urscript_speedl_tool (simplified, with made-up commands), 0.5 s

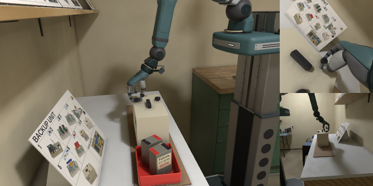R -35 400 1009, 0 100 0, -97 0 -24, 14, tips 14 27 125, 16 67 125, 7 45 69. Camera 587, -2 35 94, 100 5 0

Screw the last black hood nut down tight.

speedl(in_tool([0.000, 0.000, 0.000, 0.00, 0.00, 0.00]), a=5)
rq_move(248)
set_thumb([-0.028, 0.020, -0.002])
set_index([0.028, -0.020, -0.002])
set_middle([0.000, 0.000, 0.000])
